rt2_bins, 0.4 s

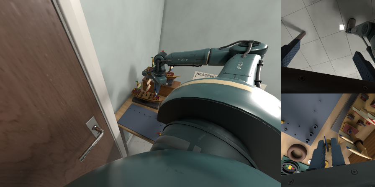R 321 -495 226, 0 -1 -100, 86 -51 0, 13. L 76 426 76, -1 1 -100, -1 -100 -1, 110. Base. Head -49 41. Camera 85 -63 621, 49 -57 -66, -75 -66 0

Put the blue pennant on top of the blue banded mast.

0 149 93 153 128 129 30 232 128 128 128 128 128 128 0 128 128 128 128 128
